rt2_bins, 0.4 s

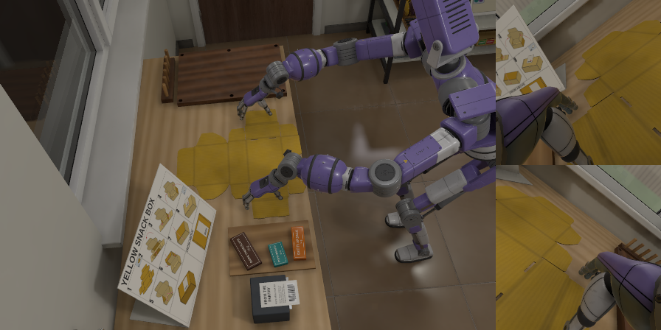R 719 -210 35, -5 0 -100, 100 -1 -5, 96, tips 15 -12 123, 21 106 124, 4 106 125, -13 107 122. L 721 200 36, -5 1 -100, -100 1 5, 96, tips 15 12 123, 21 -106 124, 4 -106 125, -13 -107 122. Base. Camera 733 1101 1429, 2 -61 -80, -100 6 -7

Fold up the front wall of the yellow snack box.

0 125 128 117 128 128 128 0 128 128 128 128 128 128 128 128 128 128 128 128 125 128 117 128 128 128 0 128 128 128 128 128 128 128 128 128 128 128 128 128 128 128
